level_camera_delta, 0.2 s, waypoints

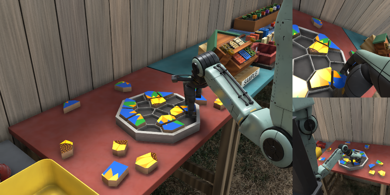R 170 552 960, 0 100 0, -1 0 100, 29, tips 18 22 149, 20 87 150, 8 54 76, -13 52 67. Base. Camera 606, 0 47 88, 100 0 0

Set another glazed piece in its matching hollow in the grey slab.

R500500500500500500501t500500500i500500500m500499501r500500500 B500500500
